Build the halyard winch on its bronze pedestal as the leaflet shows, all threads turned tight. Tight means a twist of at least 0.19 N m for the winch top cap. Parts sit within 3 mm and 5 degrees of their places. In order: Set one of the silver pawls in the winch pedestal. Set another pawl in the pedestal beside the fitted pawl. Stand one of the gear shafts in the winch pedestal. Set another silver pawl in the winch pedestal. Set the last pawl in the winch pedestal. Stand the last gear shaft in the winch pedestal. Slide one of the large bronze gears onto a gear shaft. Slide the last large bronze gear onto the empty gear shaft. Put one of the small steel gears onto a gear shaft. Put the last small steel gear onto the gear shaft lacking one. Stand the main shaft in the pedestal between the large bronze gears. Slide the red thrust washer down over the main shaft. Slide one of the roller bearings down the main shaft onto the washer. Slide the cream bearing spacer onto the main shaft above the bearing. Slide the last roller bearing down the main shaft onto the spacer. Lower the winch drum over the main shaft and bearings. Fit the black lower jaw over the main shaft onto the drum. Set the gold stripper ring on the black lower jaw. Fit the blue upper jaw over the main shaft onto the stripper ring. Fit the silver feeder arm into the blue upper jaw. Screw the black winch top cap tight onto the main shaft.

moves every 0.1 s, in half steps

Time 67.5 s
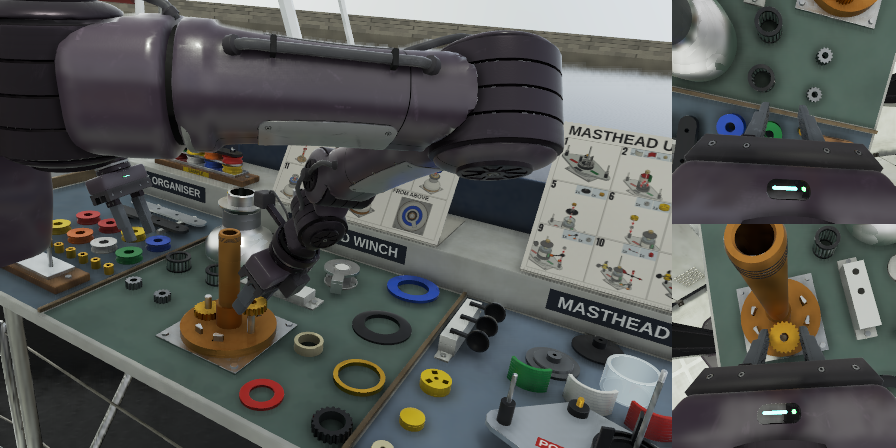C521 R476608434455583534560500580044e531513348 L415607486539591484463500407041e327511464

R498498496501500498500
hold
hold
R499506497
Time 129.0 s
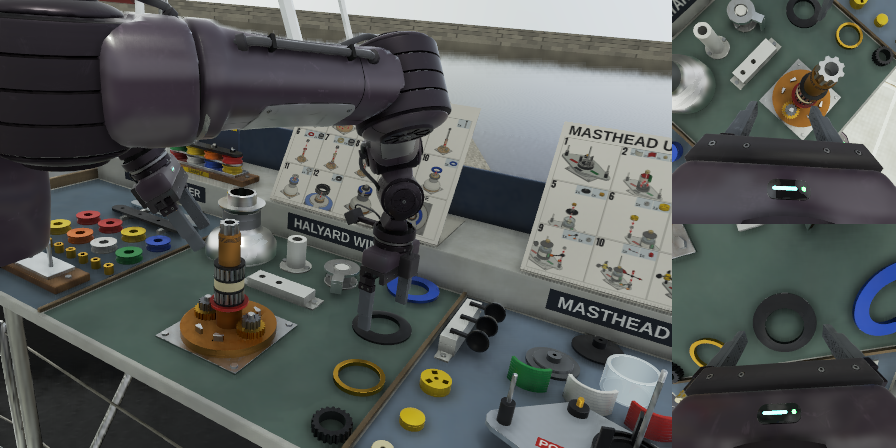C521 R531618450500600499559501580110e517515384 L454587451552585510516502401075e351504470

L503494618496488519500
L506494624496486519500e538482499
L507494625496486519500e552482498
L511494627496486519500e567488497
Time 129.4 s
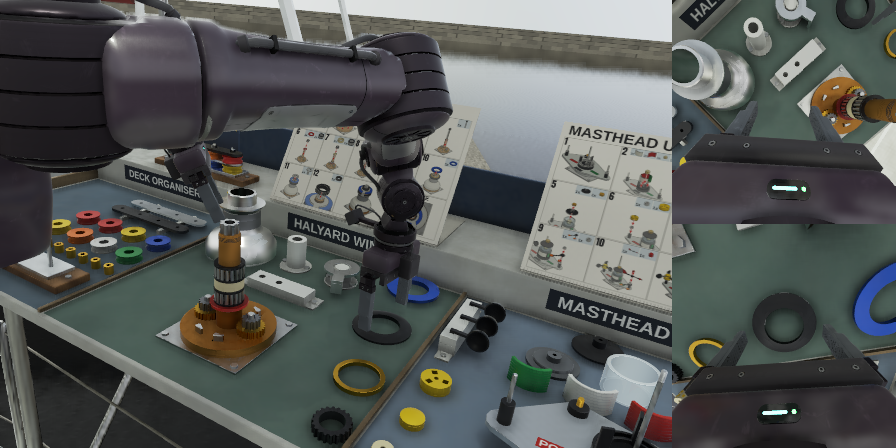C521 R531618450499600499559501580110e517515384 L455586479538592510525501403075e357500470

L511494623496486519500
L512494621495486516500
L510498613495486516500e602500481
L508498597496488514500
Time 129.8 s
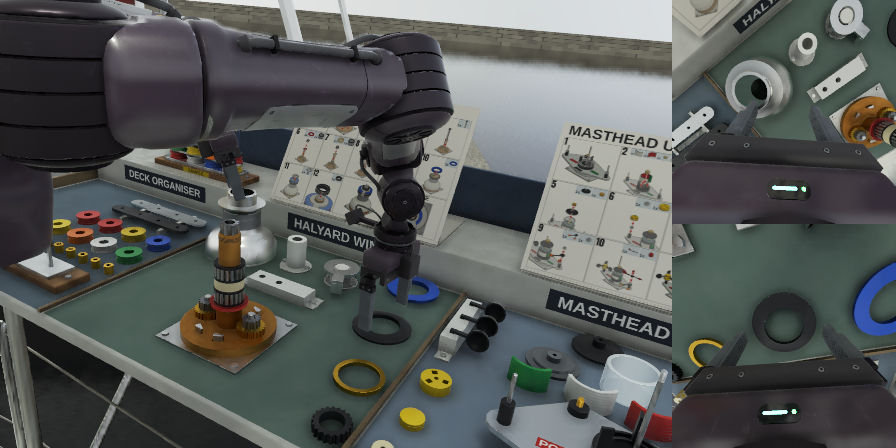C521 R531618450499600499559501580110e517515384 L458586505524597508535500406075e375499467

L509492580498490511500
L502494548
L500494516
hold
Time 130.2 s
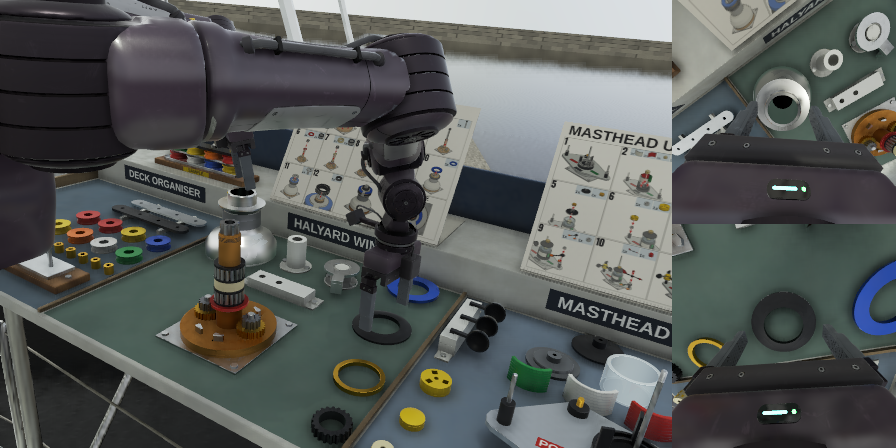C521 R531618449499600499559501580110e518515383 L460585517519598508539500408075e388501463

hold
hold
hold
hold
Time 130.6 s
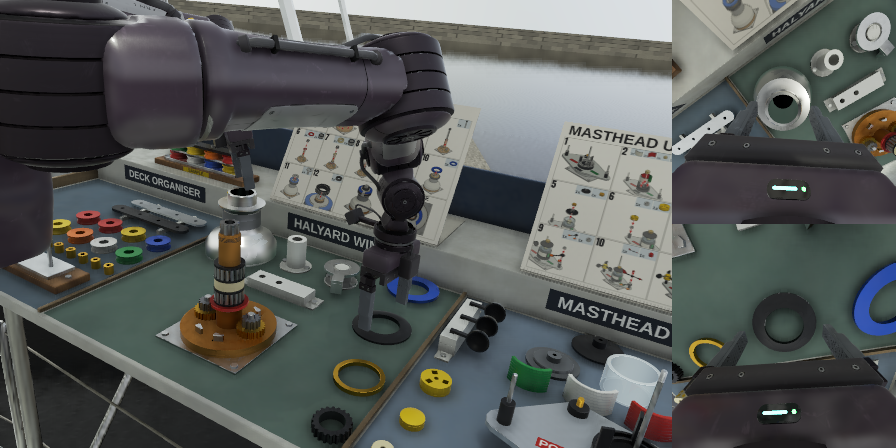C521 R531618450499600499559501580110e517515384 L460585517519598509539501408075e388501463

L493500496
hold
hold
hold
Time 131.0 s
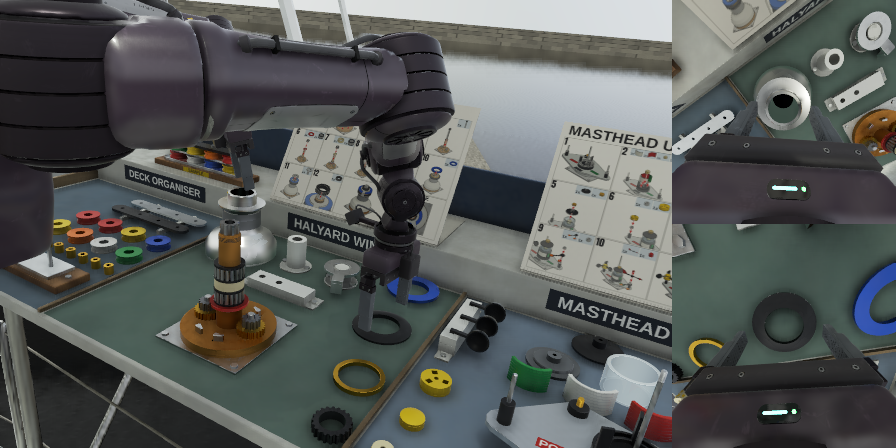C521 R531618449499600499559501580110e517515383 L459585517519598509539501408075e388501464

hold
L496508495500498500500
L493520496
L493530496
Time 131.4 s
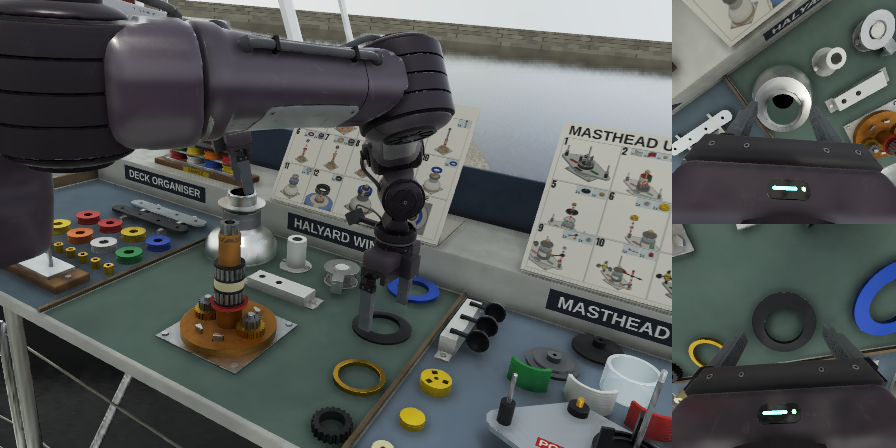C521 R531618449499600499559501580110e517515384 L459588517519598509540501408075e388502464

L495534497498500499500
L497532498
L495526497500500500474
L495514497
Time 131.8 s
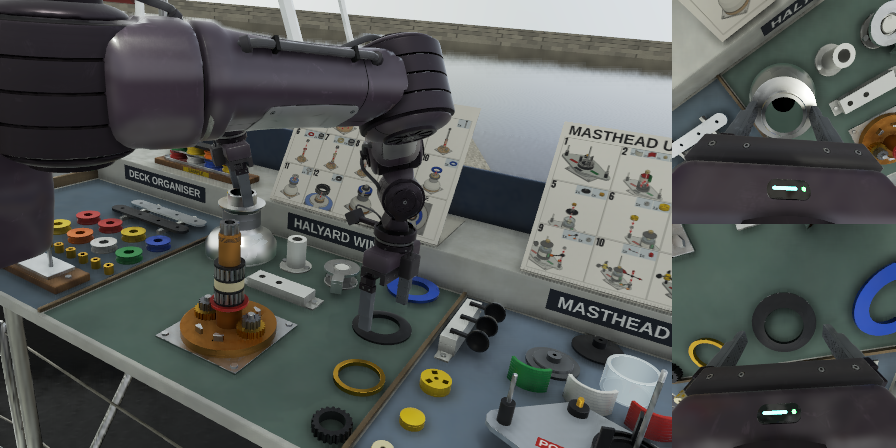C521 R531618450499600499559501580110e517515384 L459595517519598508540500408075e388506464

L496504495
hold
hold
hold
L498494496
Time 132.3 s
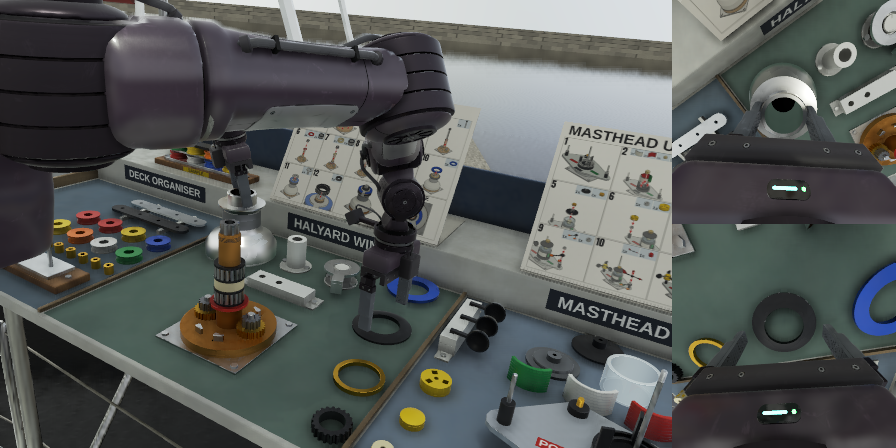C521 R531618450499600499559501580110e517515383 L459595517519598508540500408061e388507464

L498476496
L497452494
L499426474
L499404446500500500500
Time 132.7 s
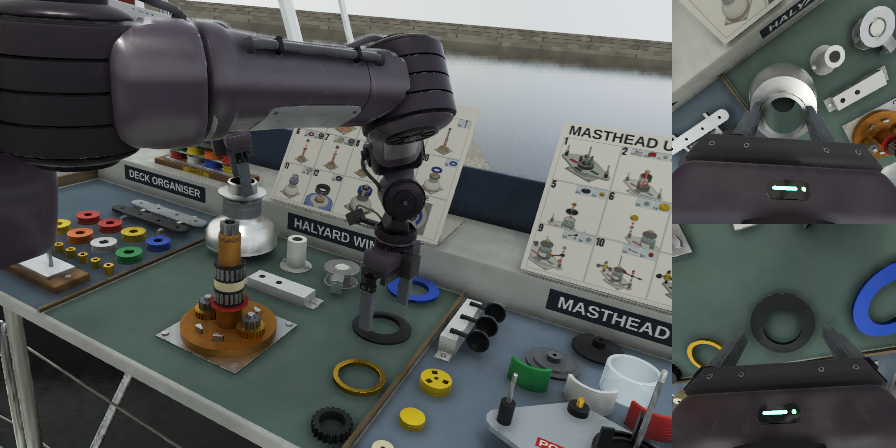C521 R531618450499600499559501580110e518515383 L459586514518598508540500408061e386502464

L500400426
L503402420
L504408414500502500500
L506406411e492450486
